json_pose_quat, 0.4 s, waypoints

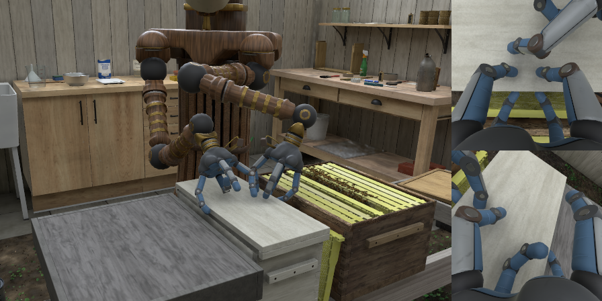R 749 313 788, 49 53 -69, 53 -81 -24, 136, tips 0 -69 179, 110 0 179, -2 86 179, 26 0 114. L 645 407 779, 37 -33 -87, -6 -94 33, 60, tips 0 40 179, 40 0 179, -1 -40 179, -41 0 179. Camera 1973 601 1319, -93 -24 -28, -25 97 2
{"right": {"position": [0.749, 0.313, 0.788], "rotation": [0.216, -0.892, -0.220, -0.330], "gripper": 0.136, "thumb": [0.000, -0.069, 0.179], "index": [0.110, 0.000, 0.179], "middle": [-0.002, 0.086, 0.179], "ring": [0.026, 0.000, 0.114]}, "left": {"position": [0.645, 0.407, 0.779], "rotation": [0.169, 0.967, 0.000, 0.189], "gripper": 0.060, "thumb": [0.000, 0.040, 0.179], "index": [0.040, 0.000, 0.179], "middle": [-0.001, -0.040, 0.179], "ring": [-0.041, 0.000, 0.179]}}

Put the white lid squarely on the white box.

{"right": {"position": [0.742, 0.319, 0.779], "rotation": [0.212, -0.897, -0.223, -0.317], "gripper": 0.121, "thumb": [0.000, -0.070, 0.179], "middle": [-0.004, 0.052, 0.178]}, "left": {"position": [0.651, 0.402, 0.770], "rotation": [0.181, 0.966, 0.002, 0.187], "gripper": 0.044, "thumb": [0.000, 0.039, 0.179], "middle": [0.009, -0.030, 0.175], "ring": [-0.031, 0.008, 0.176]}}
